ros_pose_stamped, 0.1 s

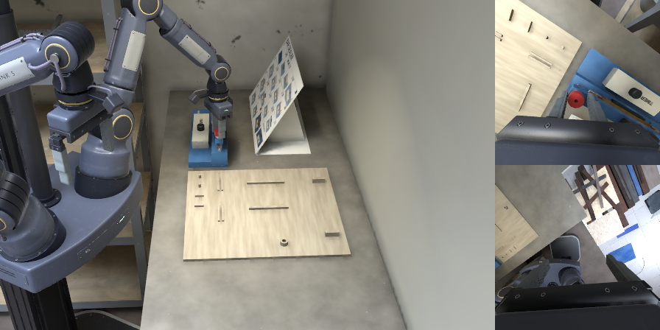R 380 -230 521, 0 0 -100, 0 -100 0, 110. L 223 531 131, -1 -1 -100, -82 57 0, 37. Base. Camera 1055 -919 1138, -37 74 -56, 89 45 0
right_pose: {position: {x: 0.3803, y: -0.2302, z: 0.5206}, orientation: {x: 1.000, y: 0.000, z: -0.001, w: 0.000}}
right_gripper: {position: 0.1100}
left_pose: {position: {x: 0.2227, y: 0.5307, z: 0.1305}, orientation: {x: 0.464, y: -0.886, z: 0.002, w: 0.006}}
left_gripper: {position: 0.0370}
base: {forward: 0.0000, left: 0.0000, turn_left: 0.000}

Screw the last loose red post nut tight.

right_pose: {position: {x: 0.3803, y: -0.2303, z: 0.5203}, orientation: {x: 1.000, y: 0.000, z: 0.000, w: 0.000}}
left_pose: {position: {x: 0.2227, y: 0.5306, z: 0.1305}, orientation: {x: 0.554, y: -0.832, z: -0.001, w: 0.006}}
base: {forward: 0.0001, left: 0.0000, turn_left: 0.000}
